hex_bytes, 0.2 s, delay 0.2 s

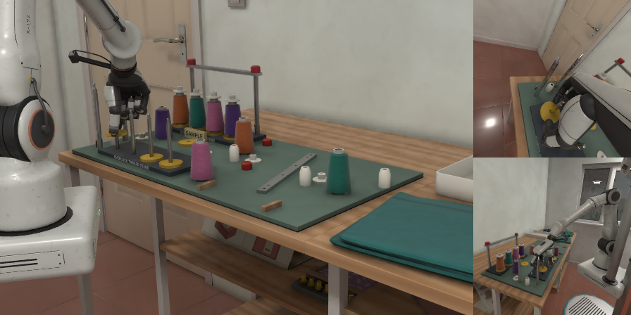R -331 397 1635, -12 99 -4, -2 4 100, 29, tips 23 32 157, 23 100 157, 9 64 89, -15 61 80, -32 60 72. Base. Camera 466, -1 28 96, 100 3 0

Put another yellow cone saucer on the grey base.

7F0801876800800800E5A800800800800800800800800800800800800800800800800800800
